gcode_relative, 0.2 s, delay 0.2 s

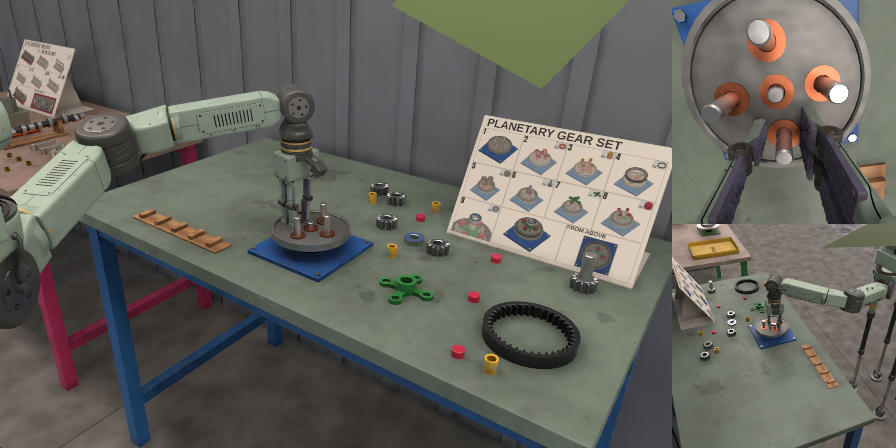R 831 -127 76, 0 0 -100, -94 33 0, 32. Base. Camera -124 -720 600, 80 42 -44, 47 -88 1

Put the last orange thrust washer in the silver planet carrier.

G91 G1 X0.0 Y0.1 Z-0.5 A0.0 B0.0 C0.0 S25.2
